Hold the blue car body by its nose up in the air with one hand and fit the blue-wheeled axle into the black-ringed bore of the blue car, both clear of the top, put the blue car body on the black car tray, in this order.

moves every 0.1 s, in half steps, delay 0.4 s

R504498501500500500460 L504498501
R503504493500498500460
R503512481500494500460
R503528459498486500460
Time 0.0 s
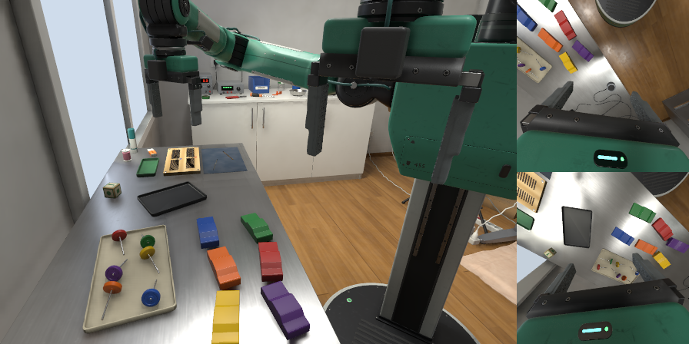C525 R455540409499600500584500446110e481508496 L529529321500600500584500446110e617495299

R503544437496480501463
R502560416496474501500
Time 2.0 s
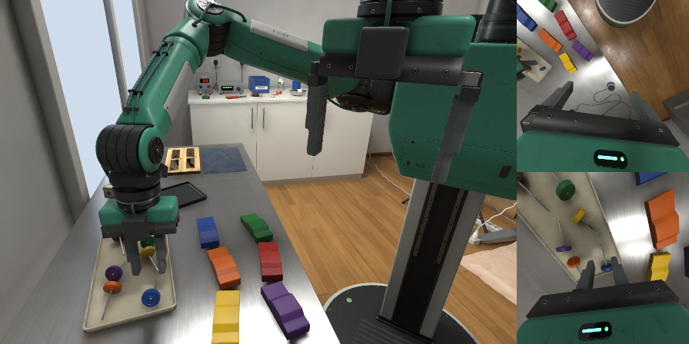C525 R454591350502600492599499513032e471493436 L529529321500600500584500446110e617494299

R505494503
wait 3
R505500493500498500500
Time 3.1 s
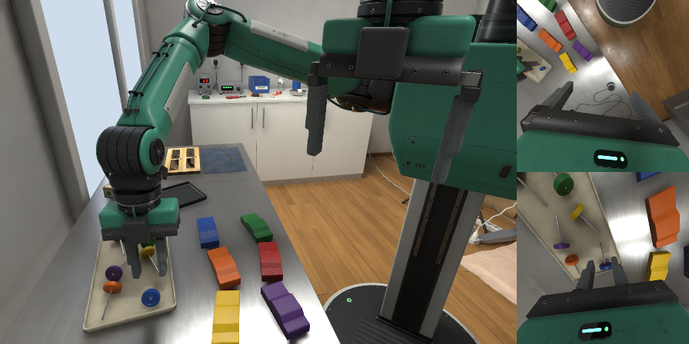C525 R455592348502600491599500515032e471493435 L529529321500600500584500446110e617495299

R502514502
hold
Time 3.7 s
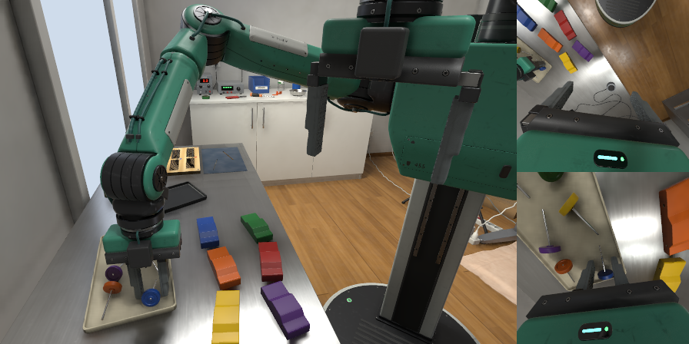C525 R455601347501600492598500517032e470498430 L528529321500600500584500446110e616495299

L502498502500500500460
L502498502500500500461
hold
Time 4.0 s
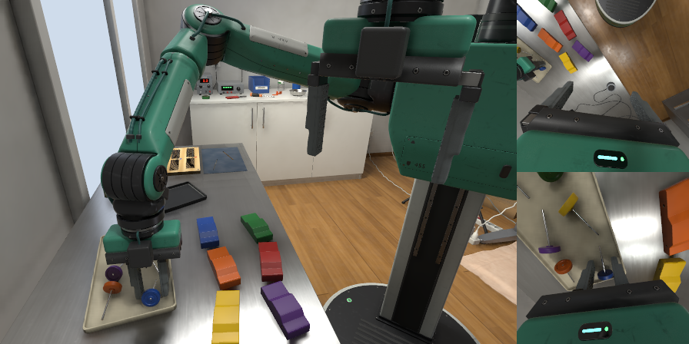C525 R455601347501600492598500517032e470498430 L529529321500600500584500446110e617495299

hold
R504490499 L502502502502496502500
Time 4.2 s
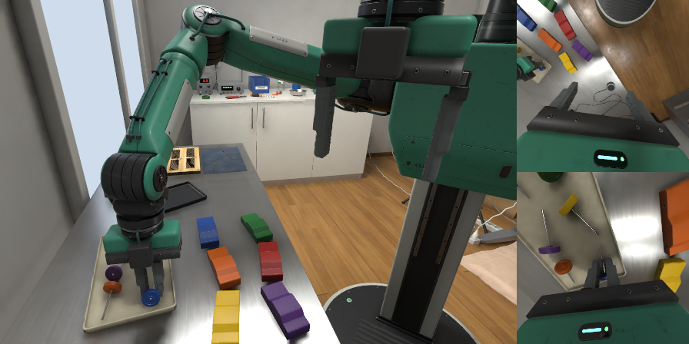C525 R455601347501600492598500517013e470498430 L529529321500600500584500446094e617495299

R504478499500498500500 L501508504509492505500
R510460498500492500500 L497516507519482507500
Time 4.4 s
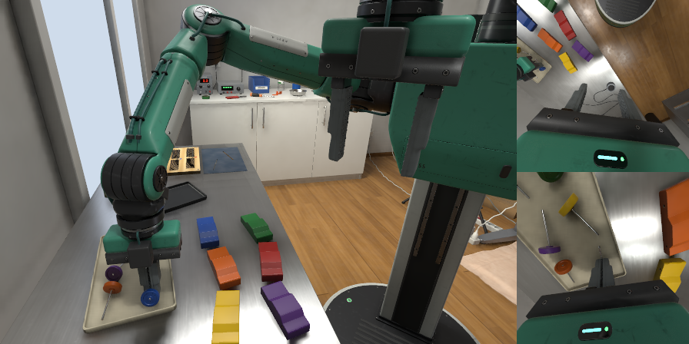C525 R455601347501600492598500517001e470498430 L528529321501600500584499446049e616495299

R520440497500484500500 L491526508530472509500
R541426489500470500500 L486536511539464512500
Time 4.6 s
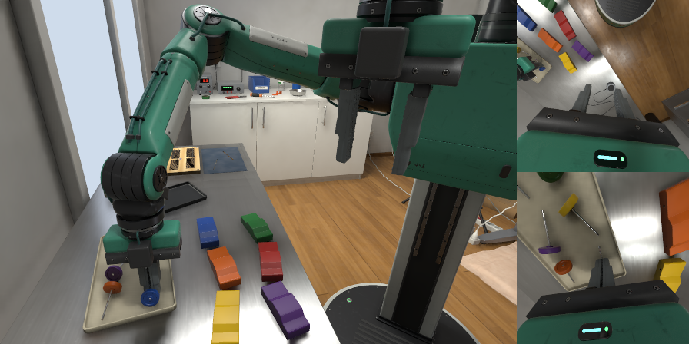C525 R455601347501600492598500517002e470498430 L528529321501600500584499446044e616494299

R566424481500454500500 L482542511543456513500
R587424473500438500500 L480544512547452514500
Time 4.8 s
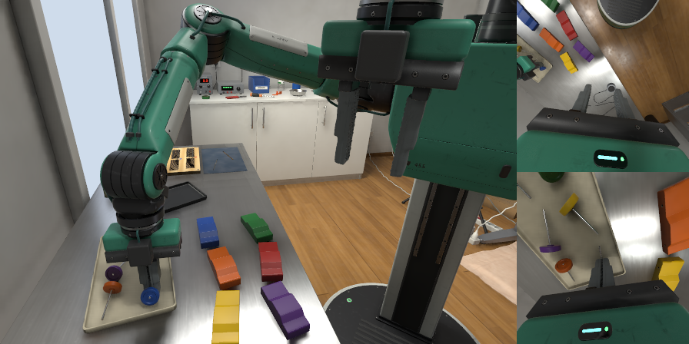C525 R455600347501600492598500518002e470497430 L528530321499600502586502449044e617496299

R601428471500430500500 L480544512549452514500
R603432470500430500500 L477544510549454514500
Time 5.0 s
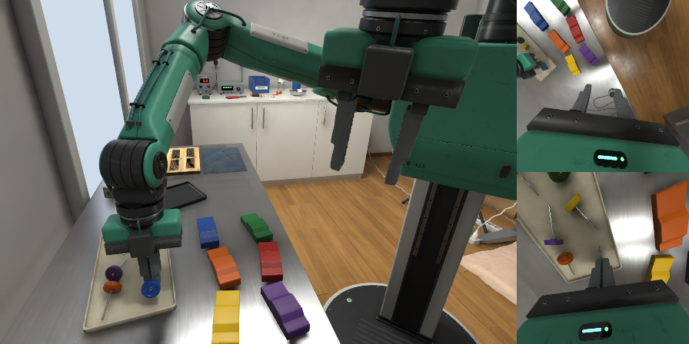C525 R457594346502600491597500523002e471495432 L527532322496599512590509458044e618500296

R597438473500434500500 L477542508549454516500
R580448478500446498500 L477540508549452516500
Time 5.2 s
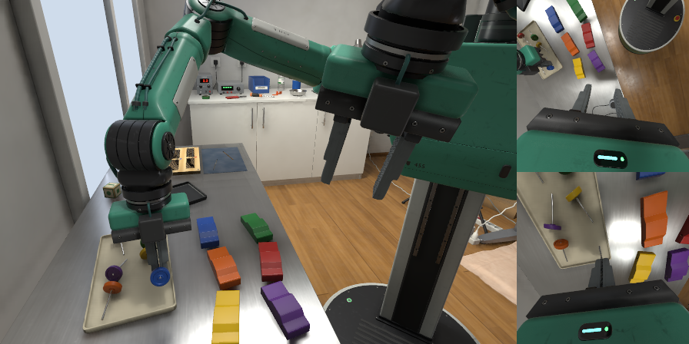C525 R463586344503600492592500538002e472491433 L525537323489596526595518474044e620507293

R558464484502462498500 L477540506549452516500
R533478492500478500500 L474540504549452514500
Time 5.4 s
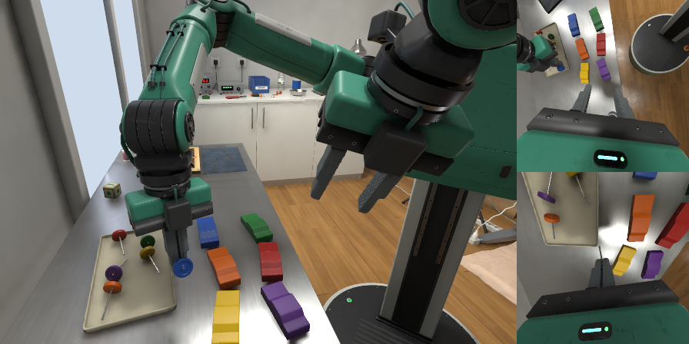C525 R470580342504600492584501555002e473488431 L523541324481591537597524490044e624516290

R514490498500490500500 L476540502549452514500
L474538502547452514500
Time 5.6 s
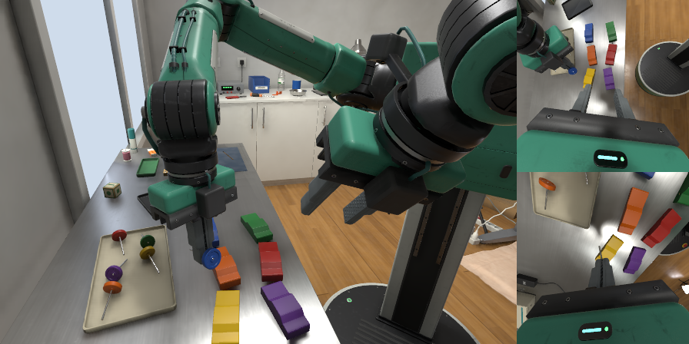C525 R483572338506600494563501578002e475485429 L519547325467580551594529517044e627525288

L468534505547454514500
L461530509543458515500
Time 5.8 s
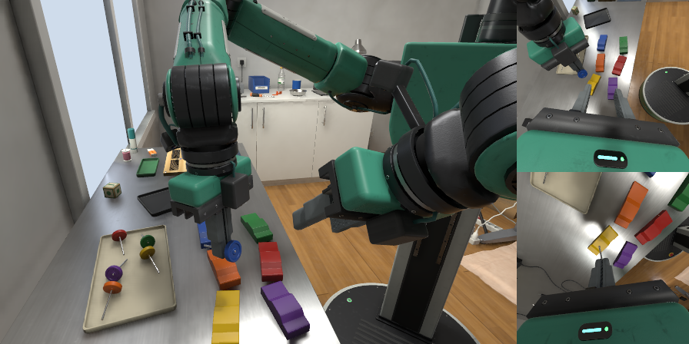C525 R489568336507600496550500586002e476484427 L517551326454568557588528538044e632535286

L458524513537462514500e501550516
L460516515530470509500
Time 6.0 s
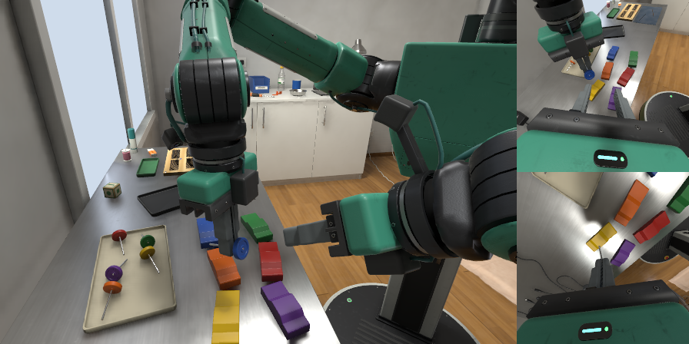C525 R491567335507600496547500589002e476483426 L514555326441555559579523557044e637544286

L468508514519480507500
L479502510511490504500
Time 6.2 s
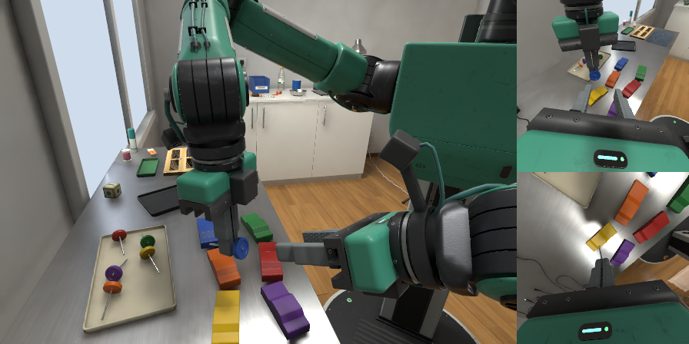C525 R491567335508600496546500589002e476483426 L510559327429543556567515573044e641553287

L493500505
R504498499 L500498502500498500500
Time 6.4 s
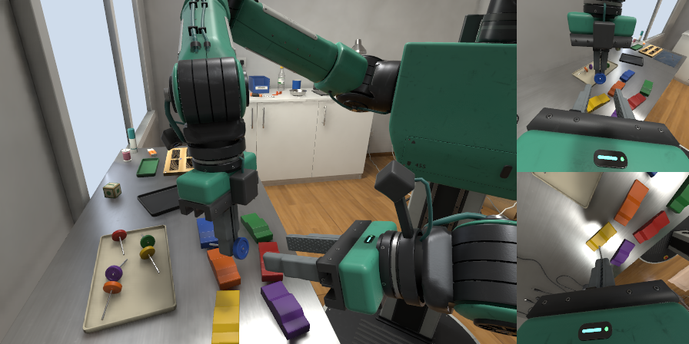C525 R491567335508600496547500589002e476483426 L506562328420532551555507583044e641558288

hold
hold
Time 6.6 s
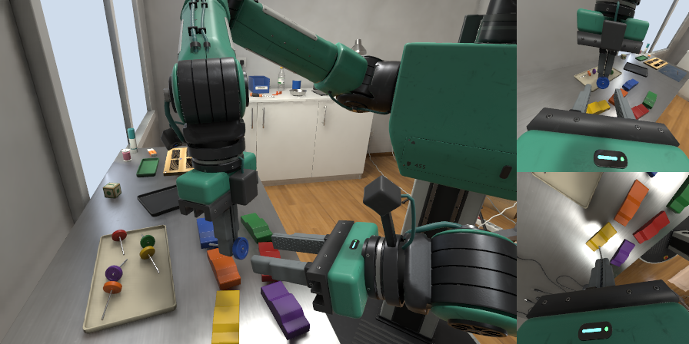C525 R491567335508600496547500589002e476483426 L503563329416527547549502587044e640560289

hold
R502498502
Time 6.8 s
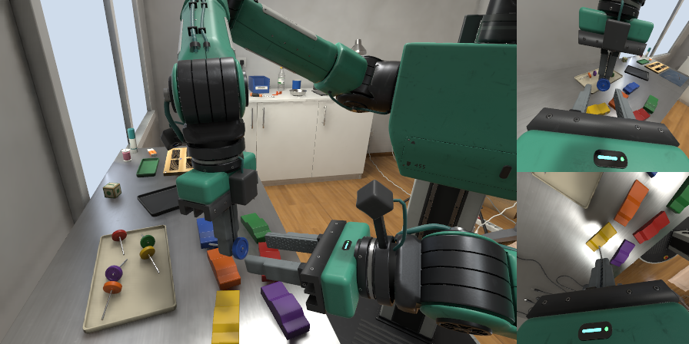C525 R491567335508600496547500588002e476483426 L501564330414524546547500588044e639560290

hold
L506496501
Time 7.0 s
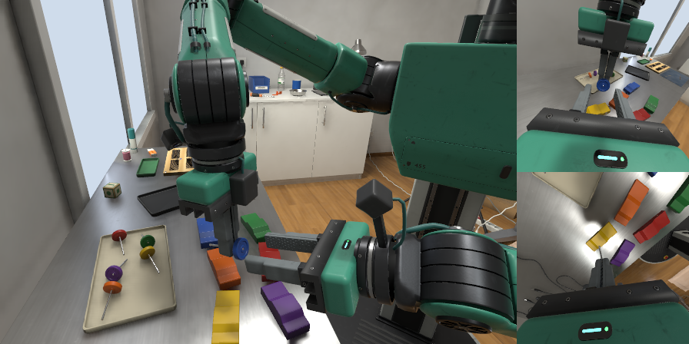C525 R491567335508600496547500588002e476483426 L501564330414525545547500589044e639560290

hold
L504496501
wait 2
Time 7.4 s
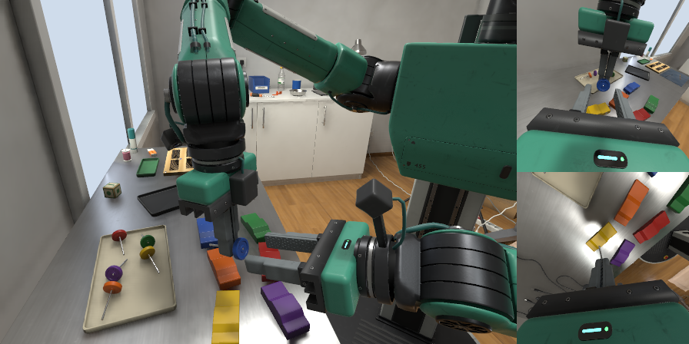C525 R491568335508600496547500588002e476483426 L501564330414525545547500588044e639560290

L497500505
L488504510
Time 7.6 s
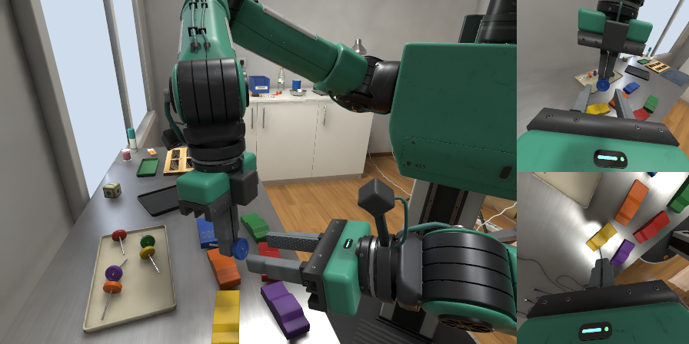C525 R491567335508600496547500588002e476483426 L501563330414525545547500588044e639559289

L478508516500500502500
L475508518
L480506514
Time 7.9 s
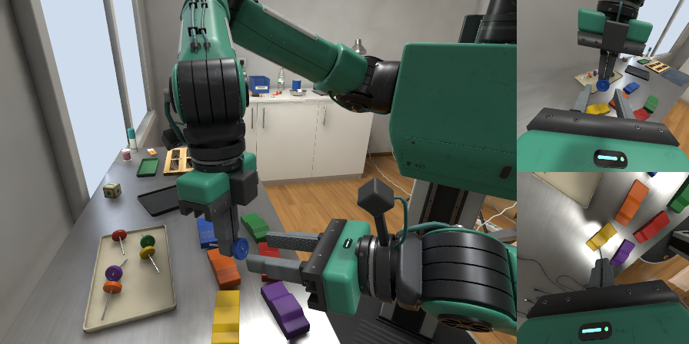C525 R491567335508600496547500588002e476483426 L501564330414525545547500588044e639559289

L487502508
L496500503500500500500
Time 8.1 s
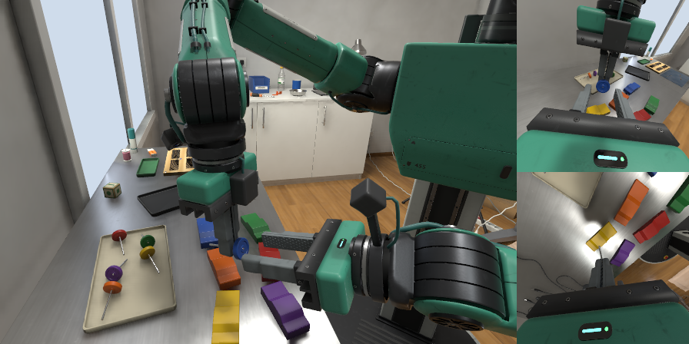C525 R491567335508600496547500588002e476483426 L500564331414525545547500588044e638560290

L500498502
hold
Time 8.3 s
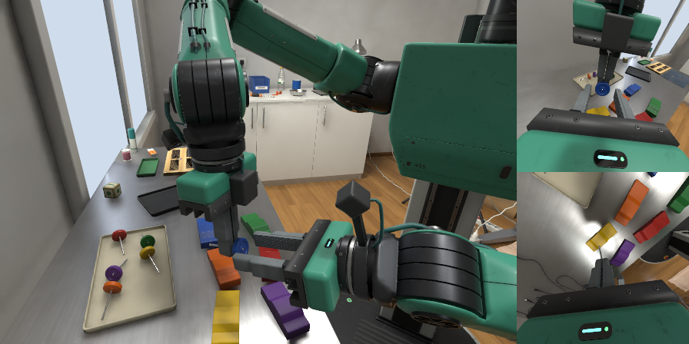C525 R491568335508600496547500588002e476483426 L496565333414524545547500588044e635561292

hold
L502496502500500500460
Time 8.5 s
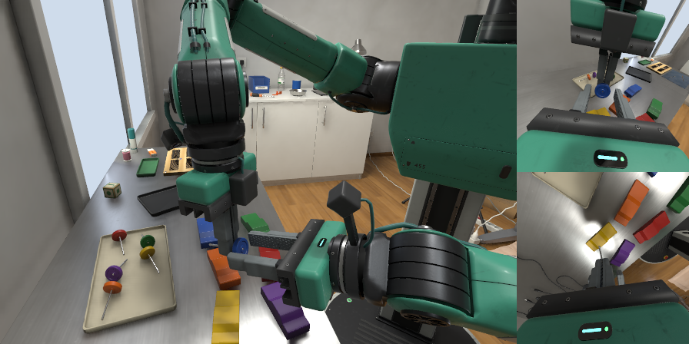C525 R491568335508600496547500588002e476483426 L495566333414524545547500588044e633561292

L502496502500500500460
L504496501500500500462
hold
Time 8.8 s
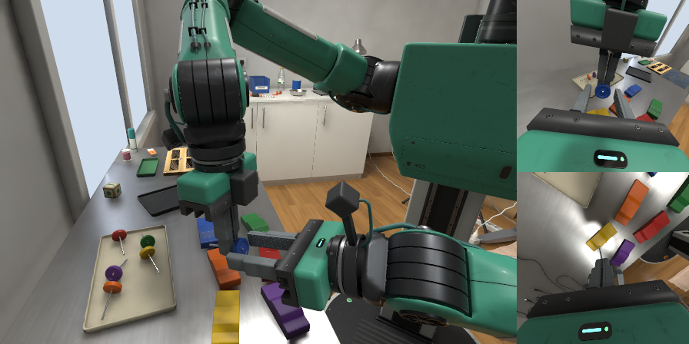C525 R491567335508600496547500588002e476483426 L494566333414524545547500588044e633561293

hold
L502498502
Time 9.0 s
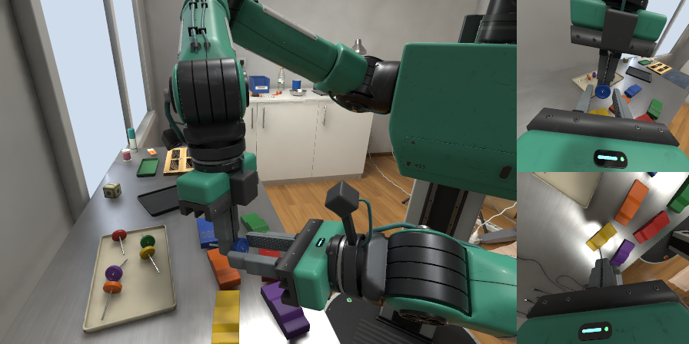C525 R491567335508600496547500588002e476483426 L494566333414524545547500588030e633561293

hold
hold
R502498502500500500540
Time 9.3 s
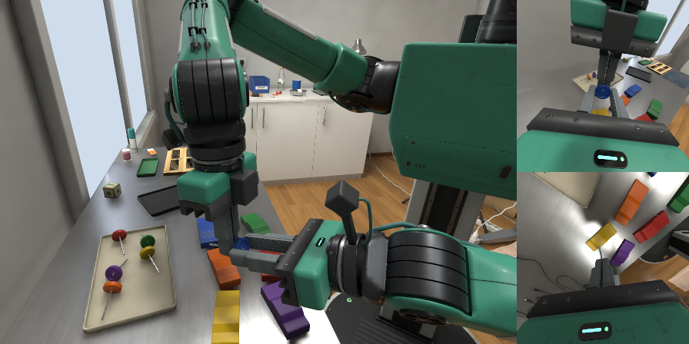C525 R491567335508600496547500589002e476483426 L494566333414524545547500588029e633561293

R502498502500500500540
R502498502500500500540
R504498499500500500533
hold
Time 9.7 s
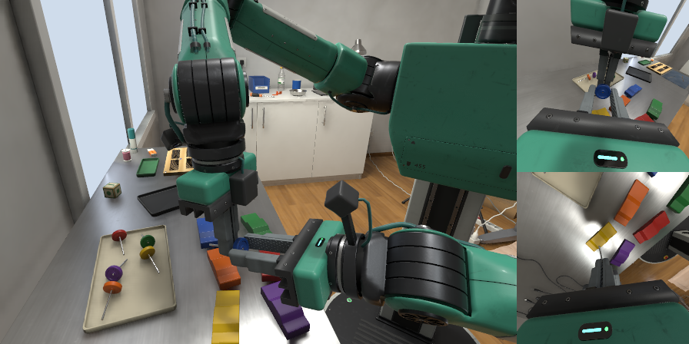C525 R491568335508600496547500589002e476483426 L494566333414524545547500588029e633561293

hold
R500496502
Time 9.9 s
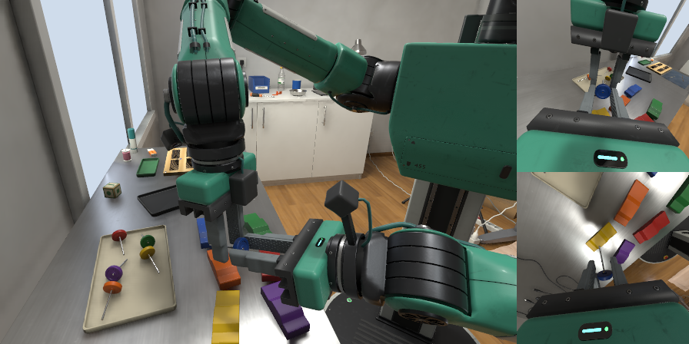C525 R491568335508600496547500589040e476484426 L494566334414524545547500588029e633561293

R493492507
R484488513498504500500
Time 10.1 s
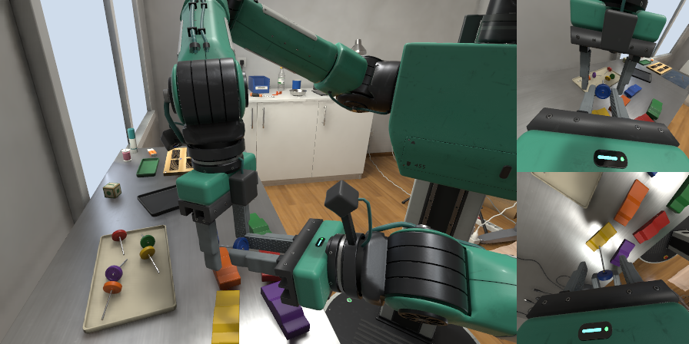C525 R491568335508600496547500589062e476484426 L494566334414524545547500588029e633561293

R470486527498508500500
R461486545498512498500
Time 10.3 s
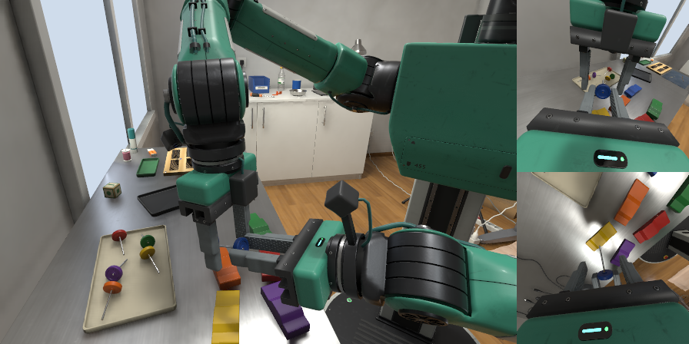C525 R491568335508600496547500589062e476484426 L494566334414524545547500588029e633561293

R459498568495520497500
R462510588495526495500
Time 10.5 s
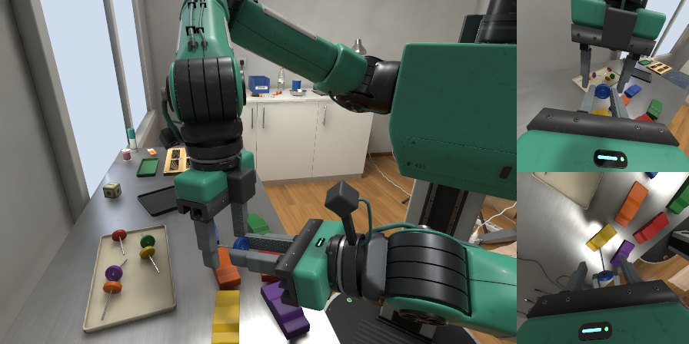C525 R490567336508600496547500588062e476484426 L494566334414524545547500588029e633561293

R469522603495532495500
R472528610493536495500
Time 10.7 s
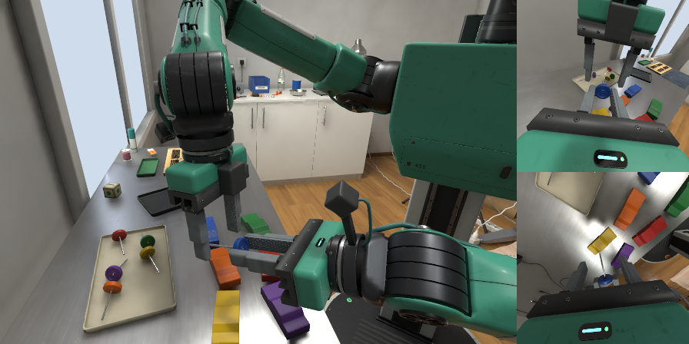C525 R486566339508600495550501587062e476484430 L494566333414524545547500588029e633561293

R475534616493536493500
R475534616493536493500
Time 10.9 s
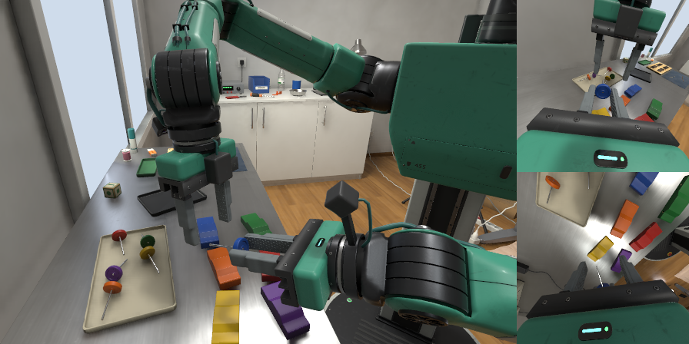C525 R482566344508599493555501584062e474485439 L494566333414524545547500588029e633561293

R475534616493538493500
R475536614495538493500
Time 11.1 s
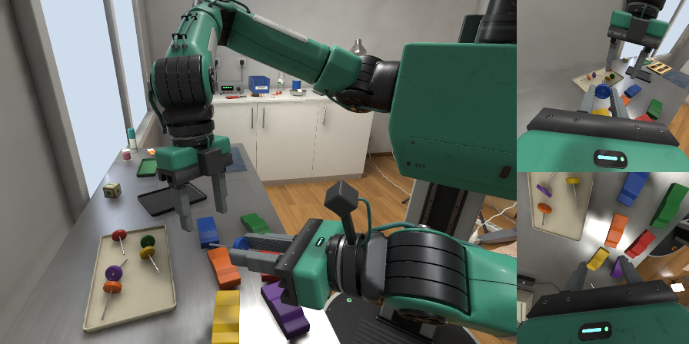C525 R478569358510599489566502575062e472488451 L494566334414524545547500588029e633561293

R477542605495536493500
R481546590495532495500e553658598
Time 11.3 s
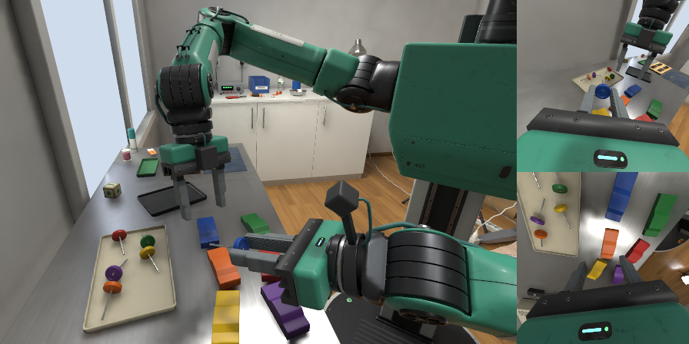C525 R475572370510598484575503566062e472495466 L494566334414524545547500588029e633561293

R487550567495528497500e549614565
R489552544497524496500e537566538
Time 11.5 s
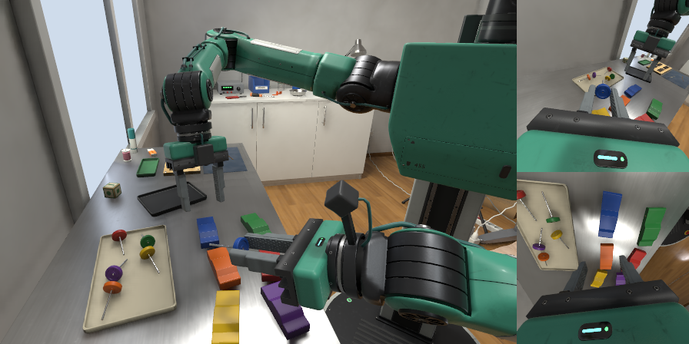C525 R473576382510597479584503554062e474506482 L494566334414524545547500588029e633561293

R496544523500516498500
R499530508500508498500
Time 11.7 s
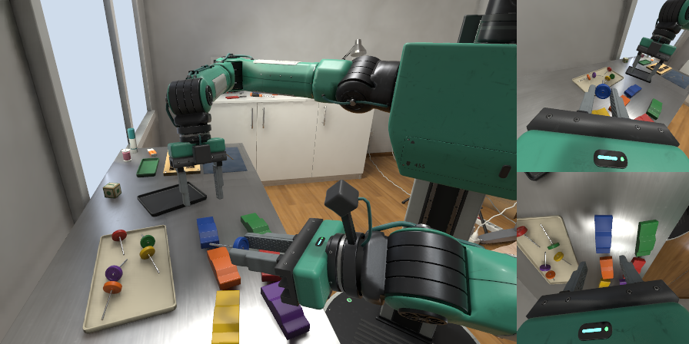C525 R470581392510596475590501543062e479524495 L494566334414524545547500588029e633561293

R502514502500504500500 L504498501
hold
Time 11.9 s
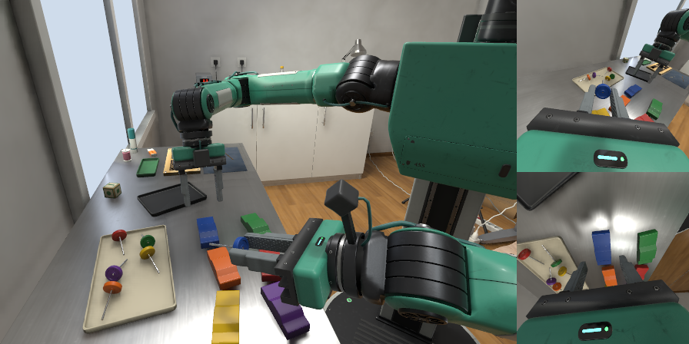C525 R469586399509596473594501534062e485538503 L494566334414524545547500588029e633561293

R502498502
hold
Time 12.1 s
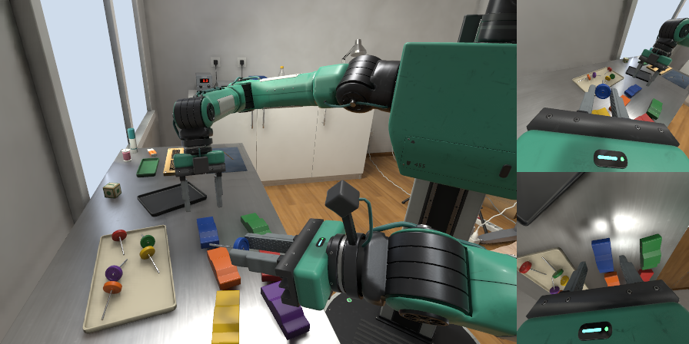C525 R468591400509596472596500530062e488543506 L494566333414524545547500588029e633561293

hold
L502498502
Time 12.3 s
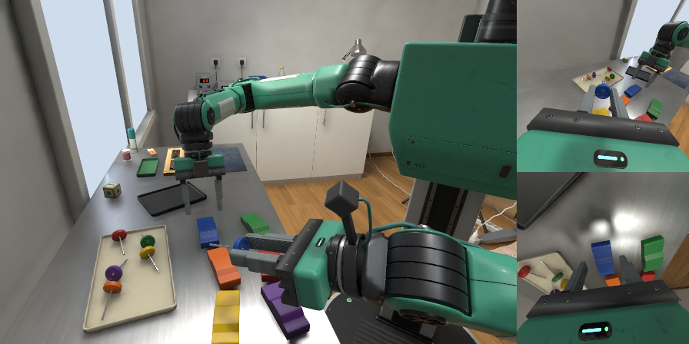C525 R468592400508595472596500528062e488544506 L495566334414524545547500588029e633561293

R502496500
R502496498
hold
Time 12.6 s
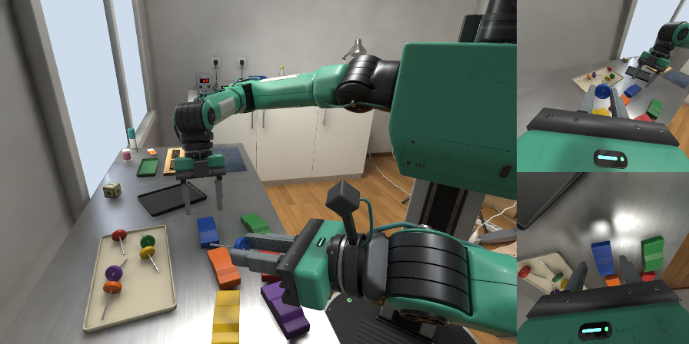C525 R468592401508596472596500528062e488544506 L495566334414524545547500588029e633561293

hold
hold
R504510501
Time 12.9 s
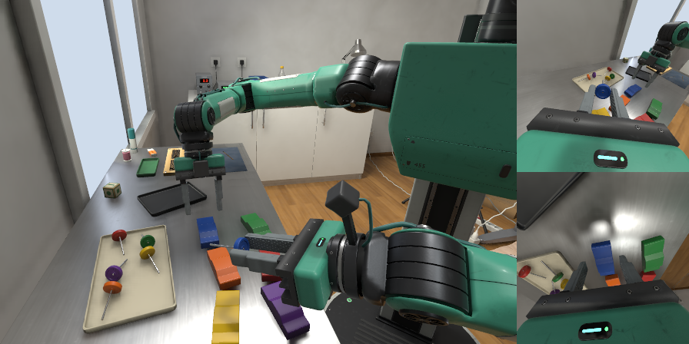C525 R468592400508596472596500528062e488543506 L495566334414524545547500588029e633561293

R504524501
R504536501
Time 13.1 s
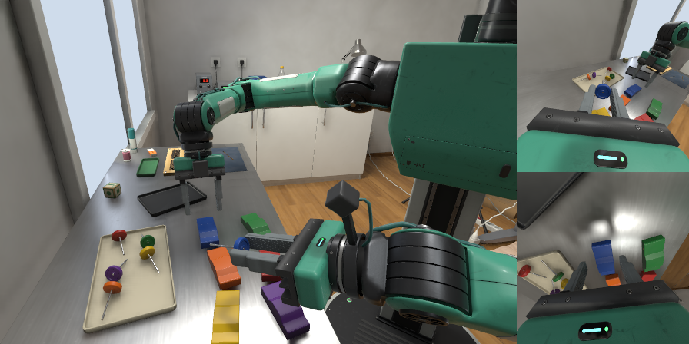C525 R468592400508596472596500528062e488543506 L495566334414524545547500588029e633561293

R504538501
R504530501
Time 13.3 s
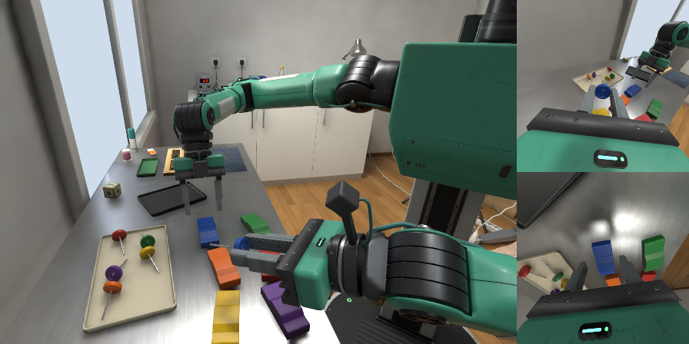C525 R468592400508596472596500528062e488543506 L495566334414524545547500588029e633561293

R504518501
R502506500
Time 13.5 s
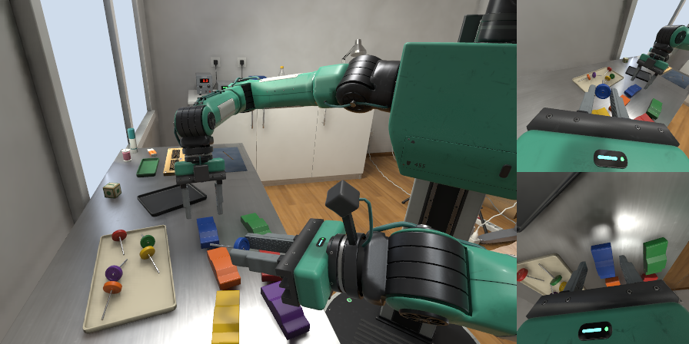C525 R468596400508596472596500528062e488543506 L495566334414524545547500588029e633561293

hold
R502498502
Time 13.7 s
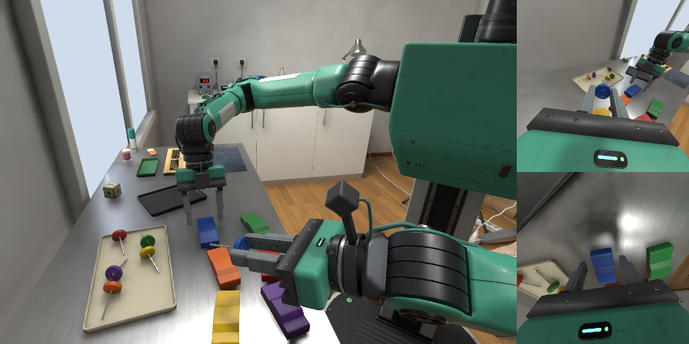C525 R469600400508596472596500528062e488543506 L495566334414524545547500588029e633561293

hold
R502498502500500500460
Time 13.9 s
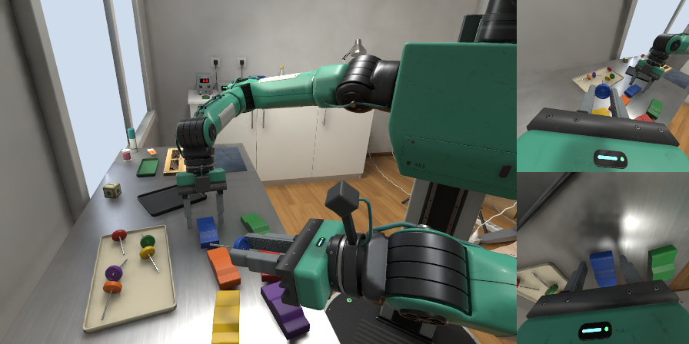C525 R469601400508596472596500529062e488543506 L495566334414524545547500588029e633561293

R502496502500500500460
R502496502500500500460
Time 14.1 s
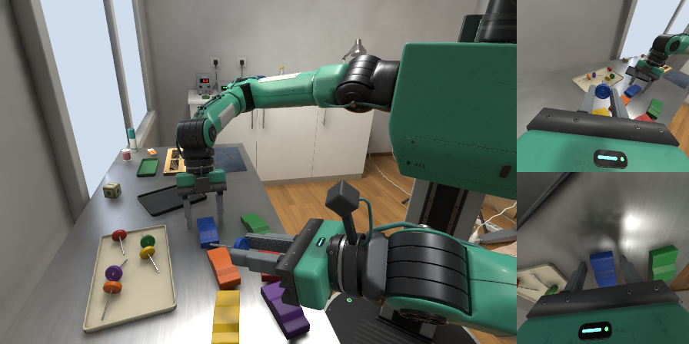C525 R469602400508596472596500528062e487543506 L495566334414524545547500588029e633561293

R502498500500500500490
R502496500500500500490
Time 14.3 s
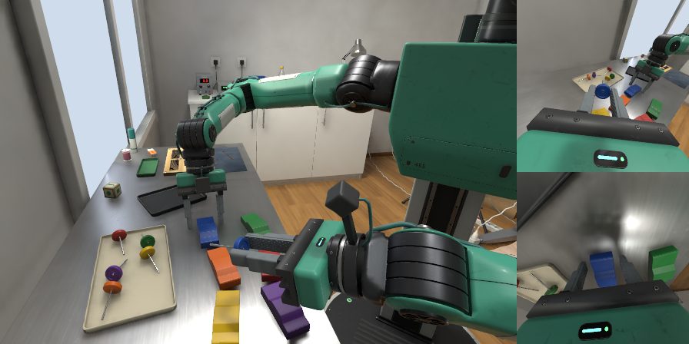C525 R469602400508596472596500528062e488543506 L495566334414524545547500588029e633561293

R502484502500502500490
R504472499
